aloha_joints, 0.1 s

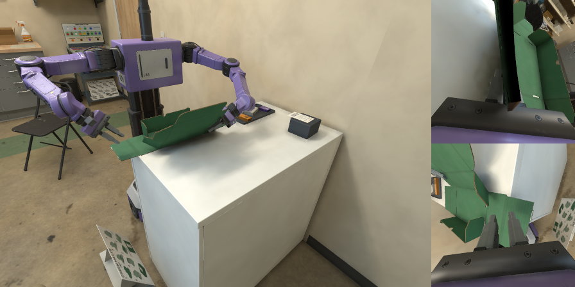R joints 105 87 65 102 109 72 -35, 479 -345 984, 20 64 -74, 34 -75 -57, 22. L joints 80 30 82 62 128 82 -89, 563 43 954, -26 -82 -50, -90 1 44, 9. Torso joints 783. Base. Camera 1309 -523 1442, -66 54 -52, 61 79 4
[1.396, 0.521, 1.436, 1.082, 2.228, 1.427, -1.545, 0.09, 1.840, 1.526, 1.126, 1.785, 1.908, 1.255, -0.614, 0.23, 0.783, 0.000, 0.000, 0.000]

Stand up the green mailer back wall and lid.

[1.390, 0.523, 1.434, 1.087, 2.221, 1.406, -1.553, 0.00, 1.694, 1.379, 1.036, 1.433, 2.223, 1.434, -0.774, 0.23, 0.782, 0.000, 0.000, 0.000]
